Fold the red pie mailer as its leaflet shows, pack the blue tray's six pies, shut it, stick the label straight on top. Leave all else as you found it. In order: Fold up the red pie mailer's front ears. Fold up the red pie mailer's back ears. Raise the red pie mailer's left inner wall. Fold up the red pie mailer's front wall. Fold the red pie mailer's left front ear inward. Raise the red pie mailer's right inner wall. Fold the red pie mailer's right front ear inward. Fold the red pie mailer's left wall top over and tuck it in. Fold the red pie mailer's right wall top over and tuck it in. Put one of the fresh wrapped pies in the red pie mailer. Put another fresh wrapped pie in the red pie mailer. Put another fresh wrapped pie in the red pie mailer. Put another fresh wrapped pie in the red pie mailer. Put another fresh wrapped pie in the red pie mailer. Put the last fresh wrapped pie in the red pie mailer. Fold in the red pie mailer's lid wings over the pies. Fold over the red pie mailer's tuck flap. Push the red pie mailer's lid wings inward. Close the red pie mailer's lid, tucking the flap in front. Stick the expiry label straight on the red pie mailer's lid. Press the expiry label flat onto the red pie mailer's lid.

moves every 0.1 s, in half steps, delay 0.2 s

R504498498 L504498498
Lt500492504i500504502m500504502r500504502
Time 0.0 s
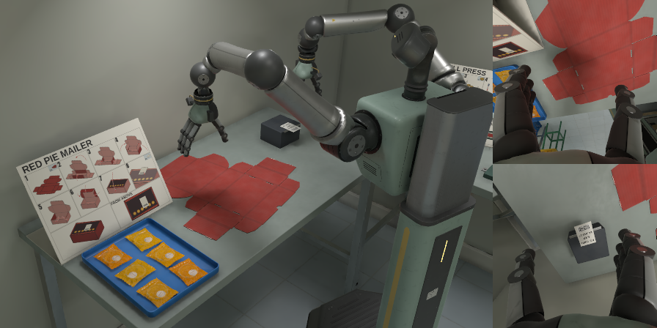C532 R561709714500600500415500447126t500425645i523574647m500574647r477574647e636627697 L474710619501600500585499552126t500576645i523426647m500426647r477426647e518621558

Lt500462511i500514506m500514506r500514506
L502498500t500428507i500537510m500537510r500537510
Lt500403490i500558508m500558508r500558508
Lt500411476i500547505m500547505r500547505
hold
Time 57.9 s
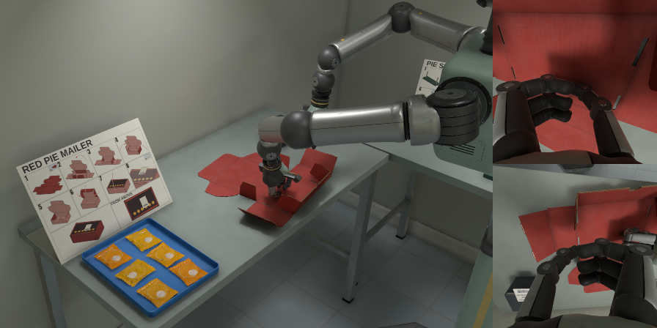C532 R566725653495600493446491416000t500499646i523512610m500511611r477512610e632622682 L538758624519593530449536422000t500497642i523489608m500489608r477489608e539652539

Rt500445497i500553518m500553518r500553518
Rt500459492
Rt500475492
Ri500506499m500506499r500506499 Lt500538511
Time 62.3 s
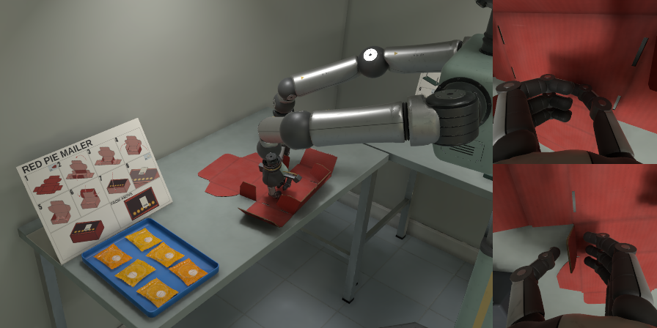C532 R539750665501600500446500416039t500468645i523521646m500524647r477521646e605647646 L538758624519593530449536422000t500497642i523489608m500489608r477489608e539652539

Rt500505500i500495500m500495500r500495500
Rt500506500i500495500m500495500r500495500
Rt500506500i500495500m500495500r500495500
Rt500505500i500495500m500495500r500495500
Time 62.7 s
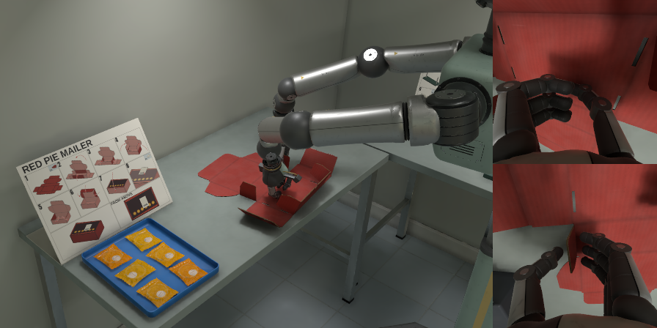C532 R539750665501600500446500416028t500473645i523516646m500519647r477516646e605647646 L538758624519593530449536422000t500497642i523489608m500489608r477489608e539652539

Rt500506500i500495500m500495500r500495500
Rt500505500i500495500m500495500r500495500
Rt500506500i500495500m500495500r500495500
Rt500506500i500495500m500495500r500495500
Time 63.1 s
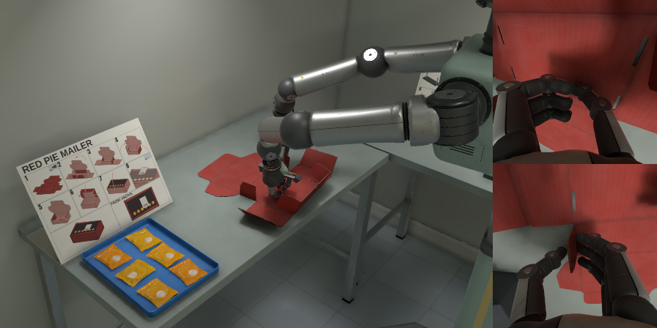C532 R539750665501600500446500416016t500479645i523510647m500513647r477510647e605647646 L538758624519593530449536422000t500497642i523489608m500489608r477489608e539652539

R502500502t500506500i500496500m500495500r500496500
Rt500506500m500495500
Rt500506500m500496500
Rt500501500m500499500
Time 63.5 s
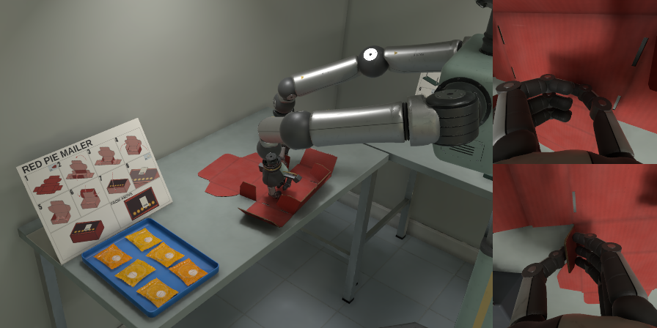C532 R539750665501600500446500416005t500485645i523505647m500508647r477505647e605647646 L538758624519593530449536422000t500497642i523489608m500489608r477489608e539652539

Rt500505497i500496498m500498498r500496498
Rt500510495i500493497m500495497r500493497
R502500498t500514493i500491496m500493497r500491496
R506494496
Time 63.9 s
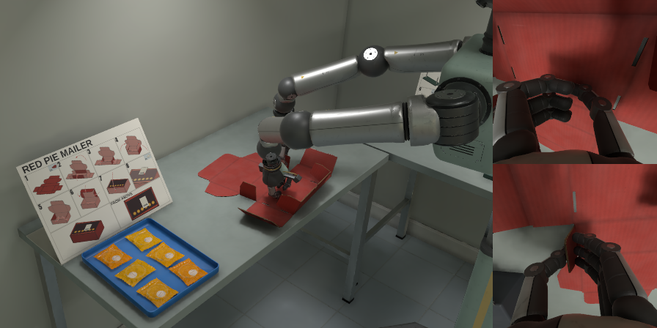C532 R539750665501600500446500416000t500487645i523505647m500505646r477505647e606647646 L538758624519593530449536422000t500497642i523489608m500489608r477489608e539652539

R512490495
R519488491t500513494
R523488487 Lt500538512
R527488486
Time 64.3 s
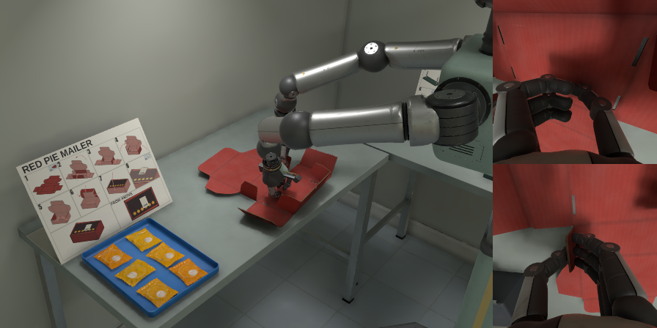C532 R540748664500600500446500416000t500488645i523503646m500504646r477503646e607644650 L538758624519593530449536422000t500497642i523489608m500489608r477489608e539652538

R531492484502502502500
R533496482508502508500
R535500482511500515500 Lt500538512
R537504480513500519500
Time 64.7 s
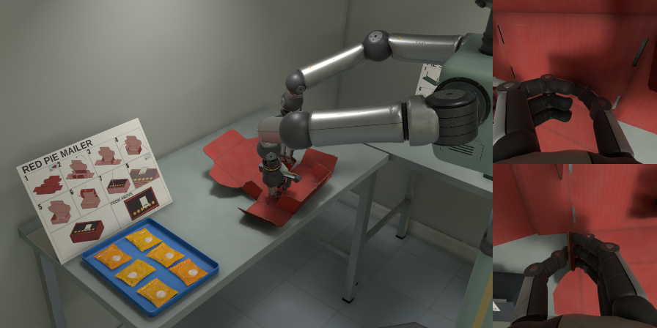C532 R544746662498600501446500416000t500488645i523503646m500504646r477504646e611638660 L538758624519593530449536422000t500496642i523489608m500489608r477489608e539652538

R535510480513500519500
R535514482513502519500
R533518482511502519500
R531522484511500517500
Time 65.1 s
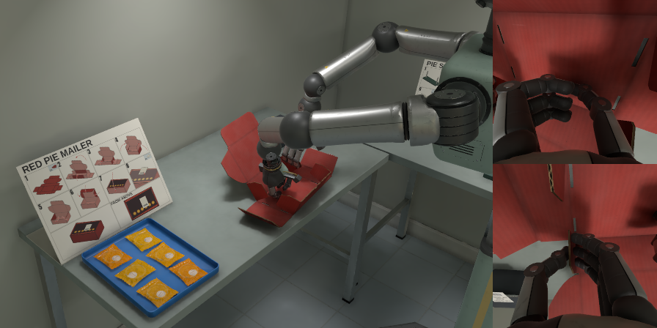C532 R550746658481597512446501416000t500488644i523503646m500504646r477504646e620635671 L538758624519593530449536422000t500496642i523489608m500489608r477489608e539652538

R527522488509500513500
R523520491504500506500
R520520493
R518522493500502498500
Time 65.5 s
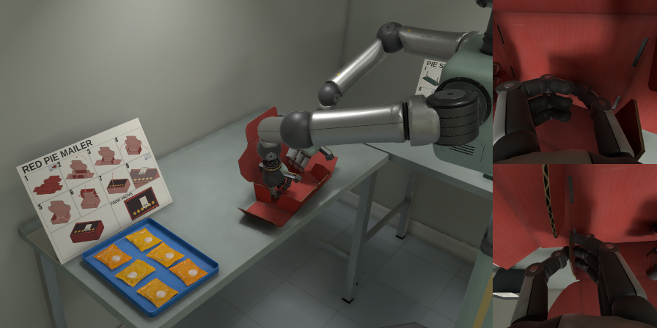C532 R554749655469593520446500416000t500488644i523503646m500504646r477504646e625637676 L538758624519593530449536422000t500496642i523489608m500489608r477489608e539652539

R518526493498502496500
R516528495496500492500
R514524497494500492500 Lt500537512
hold
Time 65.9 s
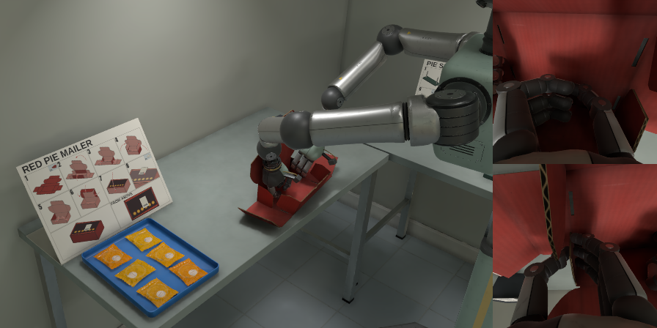C532 R556751653468593520446500416000t500488644i523502646m500504646r477504646e626639676 L538758624519593530449536422000t500496642i523489608m500489608r477489608e539652539

hold
hold
R504522504491500483500t500511495i500496498m500496498
R498528508484500471500t500510496i500497499r500492497
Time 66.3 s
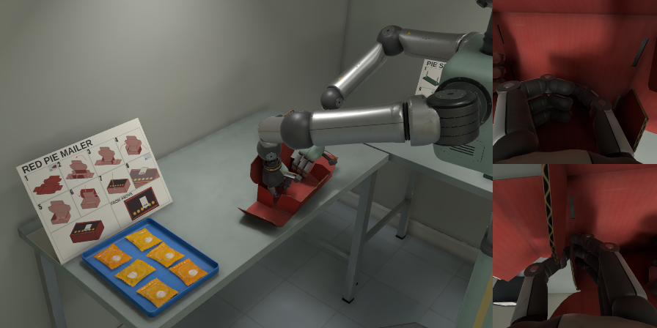C532 R557752653470594519446500416000t500488644i523502646m500504646r477504646e626639676 L538758624519593530449536422000t500496642i523489608m500489608r477489608e539652539

R493532510482500469500t500508496r500493497
R491536510485502475500t500507497i500498499m500496498
R493534510491502485500m500497499r500494498
R497532510494500492500
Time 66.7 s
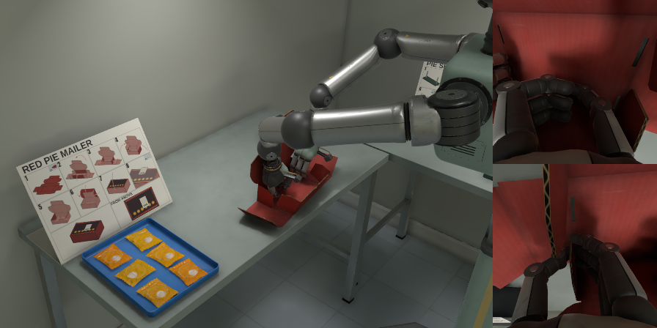C532 R556755653487599509446500416000t500488644i523501645m500504645r477504646e622641672 L538758624519593531448536422000t500497642i523489608m500489608r477489608e540652539

R499532510r500496499
Rt500508498 Lt500536511
hold
hold
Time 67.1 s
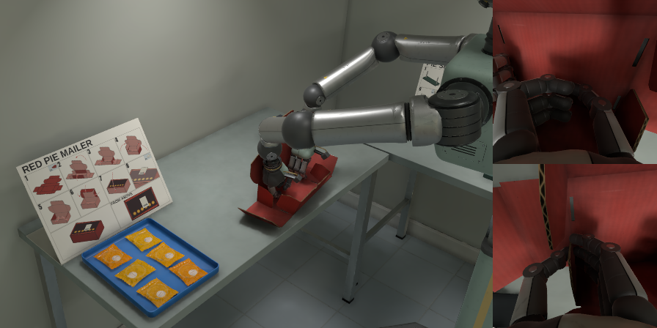C532 R556756654492600505446500416000t500488643i523501644m500504645r477505646e619643669 L538758624519593531448536422000t500497643i523489608m500489608r477489608e540652539

Rt500512496i500496500m500495498r500492497 L506494498496500500500
Rt500517493i500494499m500493497r500490496 L510450503498502500500t500535511e487462483
L508426498496510504500t500530508e485444487
L508420494492520508500t500506501e490436501
Rm500493497 L511426487487528509500t500484496e495436512
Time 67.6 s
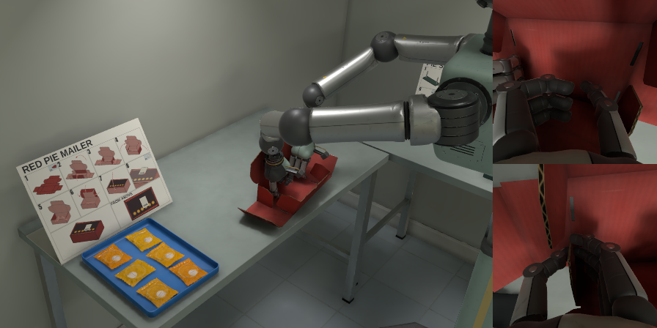C532 R556756654493600505446500416000t500488643i523501644m500503645r477504646e619642669 L539751624519594530447535423017t500523653i523489608m500489608r477489608e538649538

R506532504500500502500 L513434481485532511500t500477494e497438522
L511440479483532511500t500480494
L509446480485530509500t500485495
L505466488490520505500t500489496
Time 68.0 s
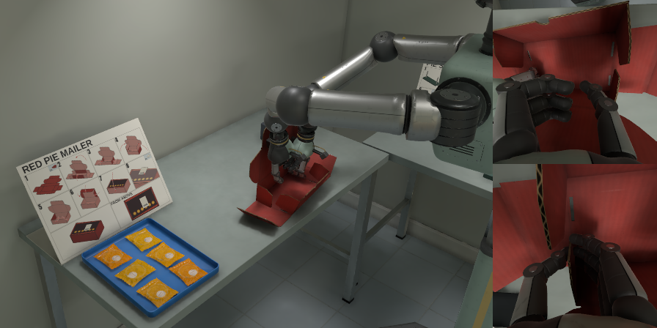C532 R555756654492600505446500416000t500488643i523501644m500503645r477504646e619642669 L541737621516597520432526431011t500517651i523489608m500489608r477489608e536636539

hold
hold
L500502502
hold
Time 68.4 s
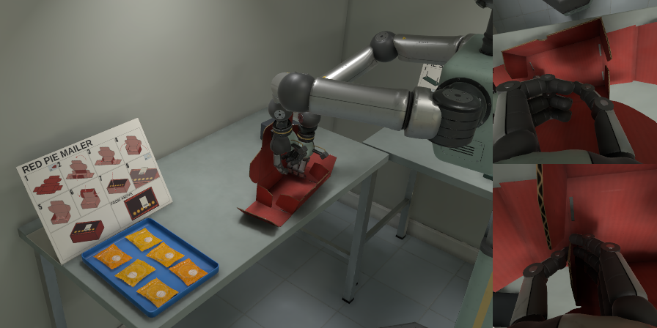C532 R555756654492600505446500416000t500488643i523501644m500503645r477504646e619642669 L542729617514599510421517441000t500502646i523489608m500489608r477489608e537628542

hold
L500502504
L500504506
hold
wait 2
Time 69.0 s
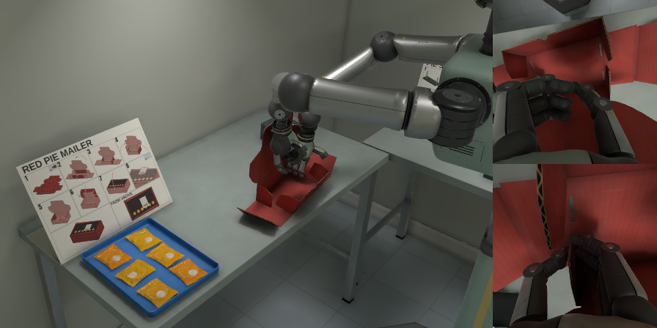C532 R555756654492600505446500416000t500488643i523501644m500503645r477504646e619642669 L542730618514598510421517441000t500501646i523489608m500489608r477489608e537629542

Lt500502501i500499503m500500503r500499503
Lt500519506i500492519m500492519r500492519
Lt500541507i500469536m500470536r500469536
Lt500563502i500446535m500446535r500446535
Lt500560495i500449520m500449521r500449520
Lt500543492
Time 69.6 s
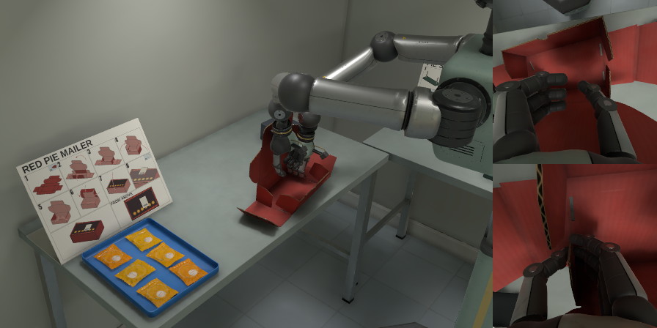C532 R555756654492600505446500416000t500488643i523501644m500503645r477504646e619642669 L542730618514598510421517441015t500514650i523481627m500481627r477481627e537629542

Lt500525492
Li500492499m500493499r500492499
Lt500505498m500495499
L498502496500506500500t500498499i500503499m500501499r500503499
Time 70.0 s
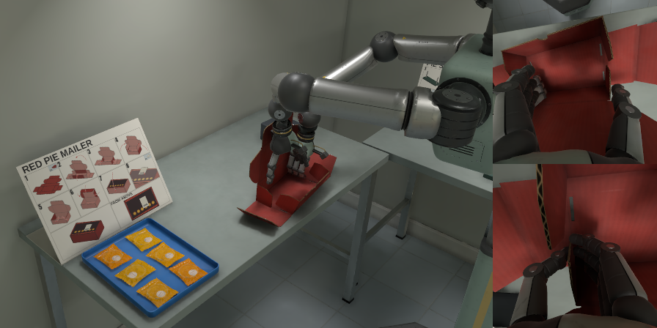C532 R555756654492600505446500416000t500488643i523501644m500503645r477504646e619642669 L542730618514598510421517441122t500571647i523431647m500431648r477431647e537629542

L493502484500520502500t500494500i500509500m500507500r500509500
L488502471500530502500t500491500i500511500m500511500r500511500
L486504465502534502500t500490500i500510500m500511500r500510500
L486504465502534504500t500490500i500510500m500510500r500510500
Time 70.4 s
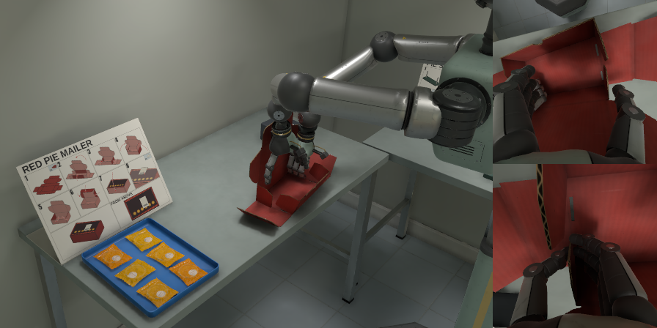C532 R555756654492600505446500416000t500488643i523501644m500503645r477504646e619642669 L541730616514599509418517446124t500572645i523432647m500431647r477432647e537628541

L488502467500534504500t500492499i500511499m500510499r500511499
L488504465500536504500t500493499i500511499m500510499r500511499
L488504465500536502500t500494500i500511500m500511500r500511500
L486504465500536502500t500493500i500511500m500511500r500511500e500482492
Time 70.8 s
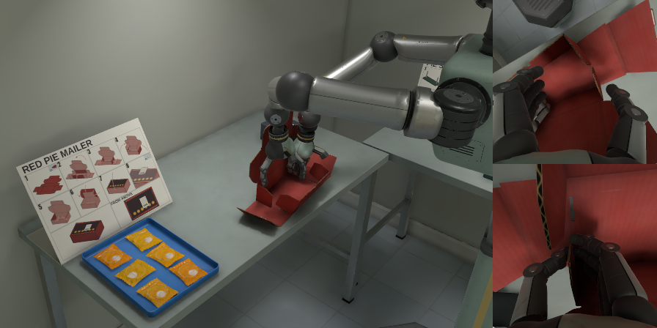C532 R555756654492600505446500416000t500488643i523501644m500503645r477504646e619642669 L538730607513599506405515472097t500560645i523446647m500445647r477446647e536626537

L486504467500534504500t500492500i500511500m500511500r500511500
L488502467500534504500t500490500i500512500m500512500r500512500
L488504465500536502500t500490500i500512500m500512500r500512500
L488504465500536502500t500490500i500505500m500510500r500505500
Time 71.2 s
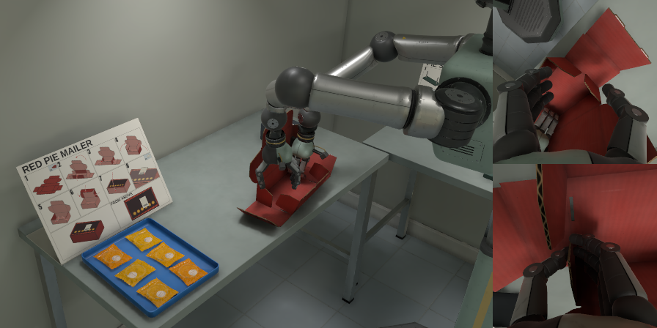C532 R555756654492600505446500416000t500488643i523501644m500503645r477504646e619642669 L535731599512599503401512498078t500553645i523459646m500458647r477459646e535622533

L488504465500536504500t500490500i500505500m500505500r500505500
L486504465500534504500t500490500i500503500m500504500r500503500
L488502465500534504500t500490500m500502500e497500480
L488504467500534504500t500498500m500502500e495506476
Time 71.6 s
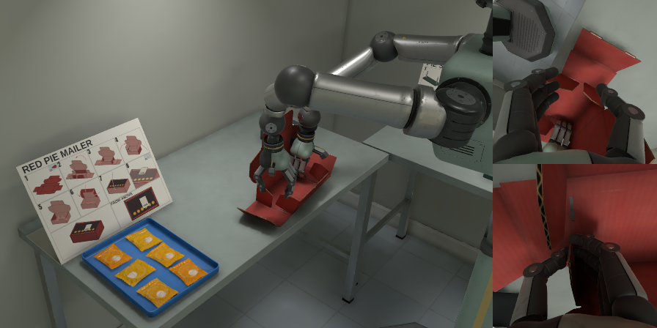C532 R555756654492600505446500416000t500488643i523501644m500503645r477504646e619642669 L533732591510599500404510525057t500543645i523467647m500468647r477467647e534619529

L488506467500536502500t500491498i500506499m500506499r500506499e495508476
L486508467500536502500t500498500i500501500m500501500r500501500e497508480
L486512469500534504500t500498500i500501500e497510478
Re496514494 L486518467498526500500t500498500i500498500m500497500e497512484
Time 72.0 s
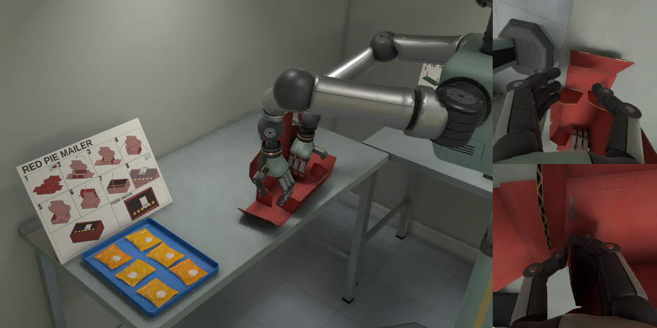C532 R555756654492600505446500416000t500488643i523501644m500503645r477504646e619642669 L530733583508600498414508550046t500535645i523471646m500471646r477471646e533619524

L480530461494512494500t500498500m500498500e497518488
L472542456493502490500r500499500e497538490
L470550458493498490500e498548494
L478540471494498492500
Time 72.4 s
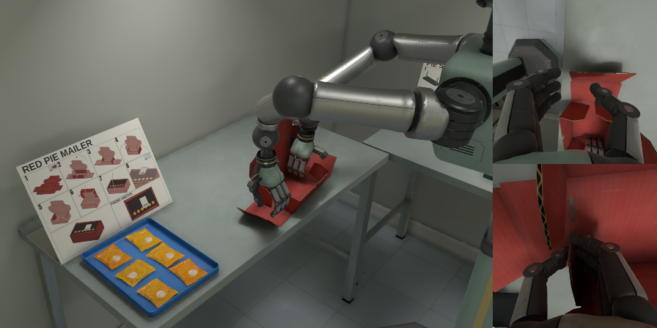C532 R555756654492600505446500416000t500488643i523501644m500503645r477504646e619641669 L526738574509599494422511562046t500533645i523470646m500470646r477470646e533622519

L489520485
L498504498498500500500
hold
L502500504
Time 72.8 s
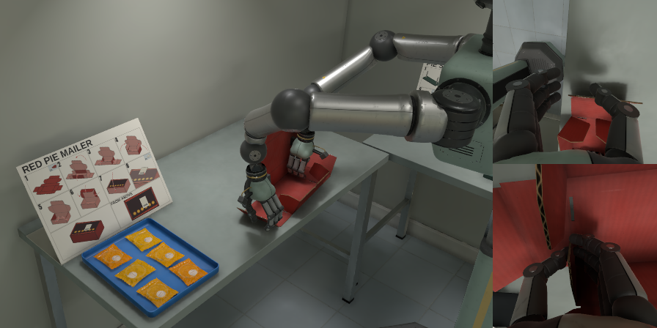C532 R555756654492600506446501416000t500488643i523501644m500503645r477504646e619641669 L522745569515599491423517561045t500533645i523470646m500470646r477470646e532629519

Li500508501m500507501
Lm500514497
Li500508501m500514497
Li500509500m500514496
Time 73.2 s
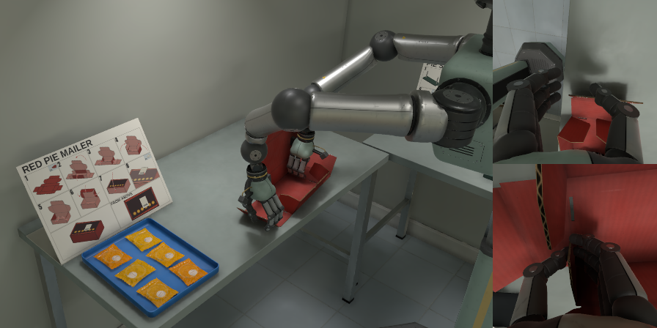C532 R555756654492600505446500416000t500488643i523501644m500503645r477504646e619641669 L522744569514599491423517561043t500533645i523472647m500472647r477470646e532629519

Lm500513495
Lm500513494
Lm500513494
Lm500512493
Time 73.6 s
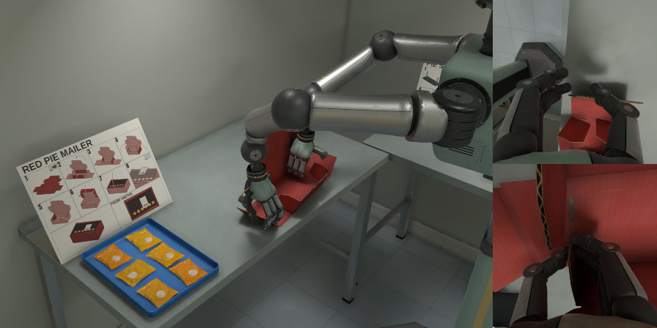C532 R555756654492600505446500416000t500488643i523501644m500503645r477504646e619641669 L522744569514599491423517561028t500533645i523481647m500487643r477470646e532629519

Lm500512493
Lm500511492
Lm500511492
Lm500510491
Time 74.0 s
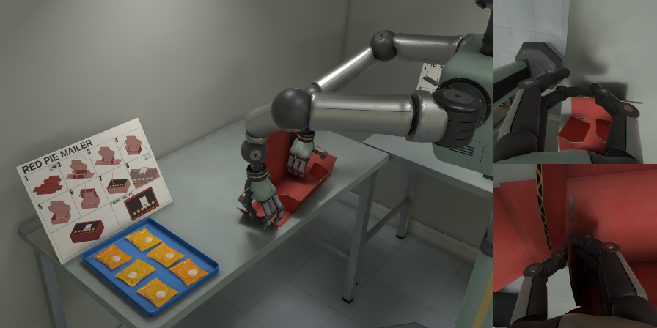C532 R555756654492600505446500416000t500488643i523501644m500503645r477504646e619641669 L522744569514599491423517561012t500533645i523483647m500504634r477470646e532629519

Lm500510491
L500514504496500496500m500509491
L498540508493500488500m500507492e505542544
L505554516497500486500m500504493e508558541
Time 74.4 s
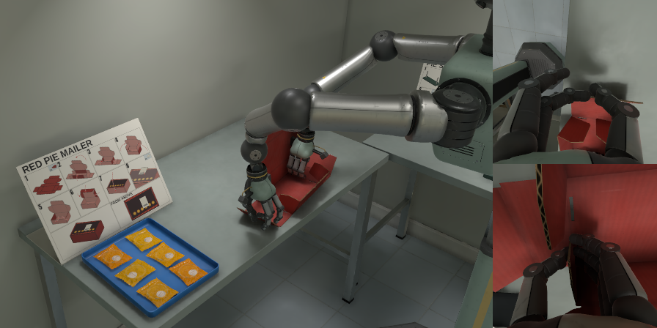C532 R555756654492600506446500416000t500488643i523501644m500503645r477504646e619641669 L522745569514599491423517561000t500533645i523483647m500515624r477470646e532629519

L516548527513502491500m500502494e504548498
L522530535528502494500m500501495
L526516540535500490500m500501495
L524510539531500488500m500501495
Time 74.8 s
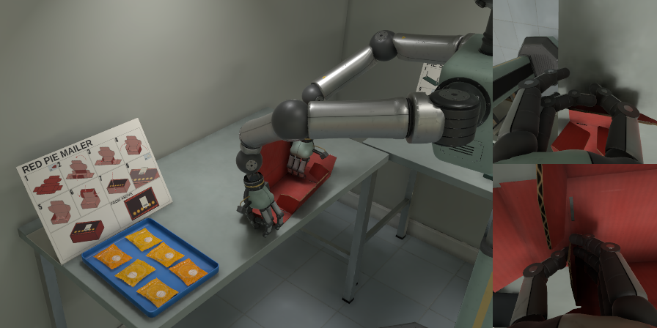C532 R555756654492600505446500416000t500488643i523501644m500503645r477504646e619641669 L524755573523597494425521562000t500532645i523483647m500521615r477470646e533638524

L520508533519500491500m500501495
L517506525510500497500m500500495
L511502515506498500500m500500495
L508498508506498506500m500500495
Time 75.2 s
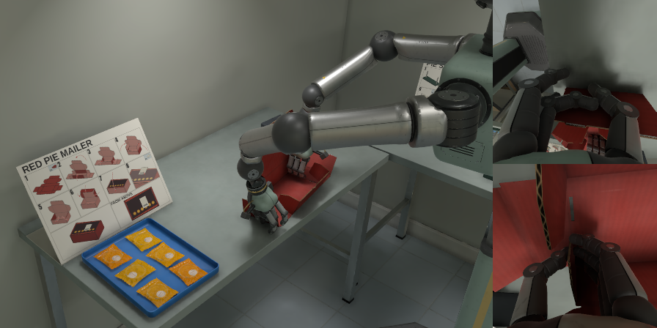C532 R555756654492600506446501416000t500488643i523501644m500503645r477504646e619642669 L529756581529595513426514565000t500531644i523483647m500522610r477470646e533642516

L510494509505496514500m500500495
L511488511507494520500m500500497
L513484513511494525500
L517484513512496527500
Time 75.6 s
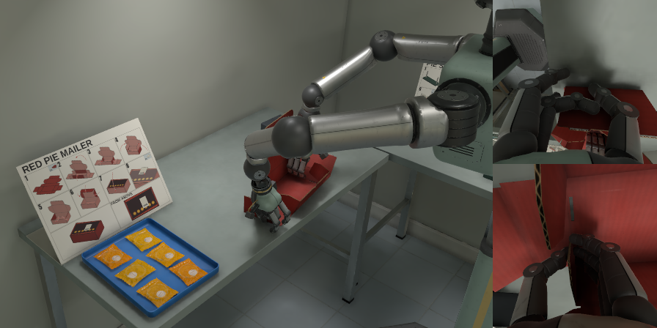C532 R555756654492600506446501416000t500488643i523501644m500503645r477504646e619641669 L530755581523596517423508564000t500531644i523484647m500522604r477470646e533642511

L523482513510496529500
L529480516508496529500
R506532502 L535480518508494531500
L539482518508494533500
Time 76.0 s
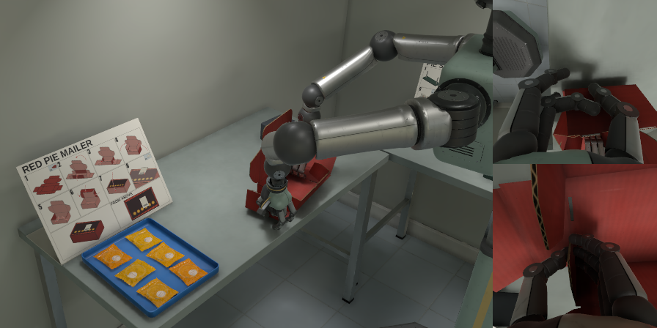C532 R555756654492600506446501416000t500488643i523500643m500503645r477504646e619641669 L532751582500597525420485559000t500531644i523483647m500522603r477470646e534640502

L535486518506496528500
L529490514503496522500
L527494512501496520500e496502532
L529492516499496522500e497504552
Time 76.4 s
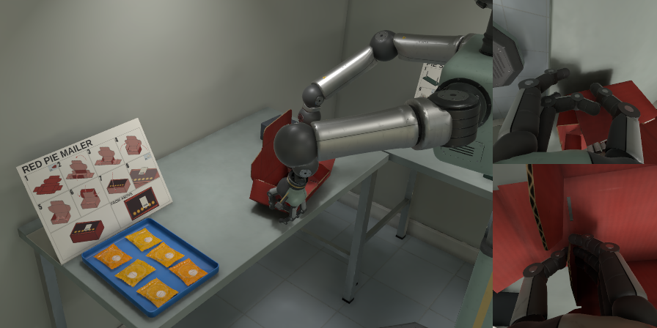C532 R555756654492600506446501416000t500488643i523500643m500503645r477504647e619641669 L538747585477593529423464553000t500535645i523483647m500522603r477470646e534641501

L533490522497496526500
L532488530497498522500
L530488538497500512500
L522492531
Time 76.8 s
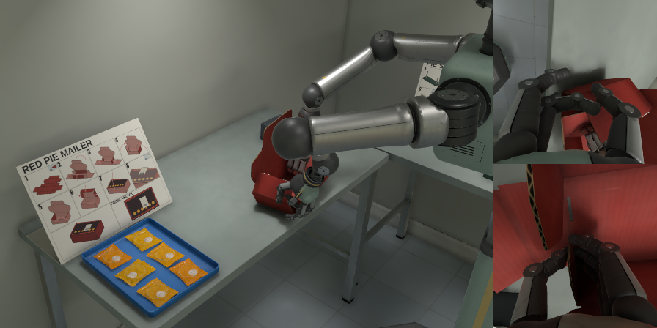C532 R555756654492600506446501416000t500488643i523500643m500503645r477504647e619641669 L543745588461587528428452550000t500536645i523483647m500522603r477470646e533642511

L513496517
hold
Lr500501500
hold
